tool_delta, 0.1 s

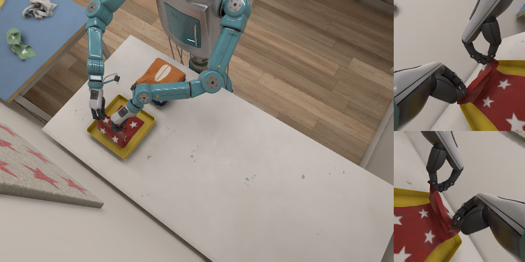R -490 1070 477, -8 95 -31, -9 -32 -94, 0, tips 17 43 122, 22 56 125, 4 53 124. L -395 1063 415, -24 95 -22, 78 32 54, 0, tips 16 -43 123, 21 -56 125, 5 -54 124. Base. Camera 1196, -4 94 35, 100 5 0

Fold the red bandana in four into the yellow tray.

R507481504505501499500t501514494i498487494m500496498 L508520505495500498500t501485494i498513495m500504498 B500500500
